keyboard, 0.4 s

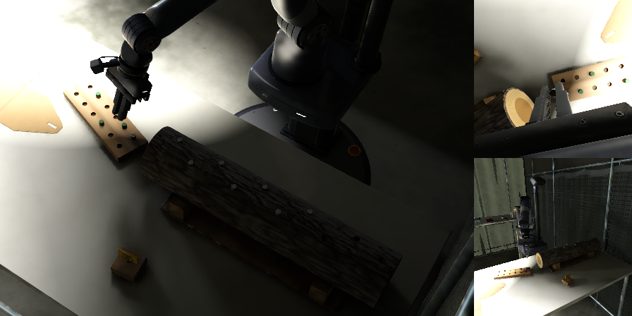R -214 1348 1073, -27 94 -22, -63 0 78, 11. Base. Camera 1519, 4 82 58, 100 -5 0

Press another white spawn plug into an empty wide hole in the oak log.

> d57 r29 s37 q8 x11
